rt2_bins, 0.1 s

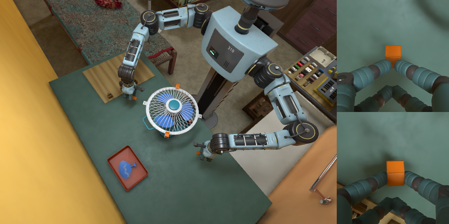R 566 -197 91, 1 1 -100, 79 61 1, 12, tips 19 -11 129, 19 17 131, -19 3 130, -19 -6 130. L 431 332 101, 1 0 -100, -78 -63 -1, 2, tips 18 9 129, 19 -9 130, -19 -5 130, -19 4 130. Base. Camera 776 299 971, -34 -28 -89, -79 60 11

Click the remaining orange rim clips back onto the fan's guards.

0 128 130 146 128 127 129 255 128 128 128 128 128 127 128 128 128 128 128 128 126 126 146 129 128 129 255 128 128 128 128 129 127 128 128 127 128 127 127 128 128 128
